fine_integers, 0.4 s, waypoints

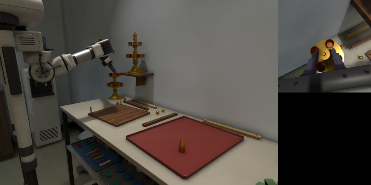R 835 300 239, 55 -15 -82, -26 -97 0, 37. Base. Camera 58 -953 387, 62 75 -22, 77 -64 -1
83503,29962,23934,29017,-3851,9107,3674,0,0,0

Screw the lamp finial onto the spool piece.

79027,29851,27950,29030,-3976,8982,3674,-5,1,0
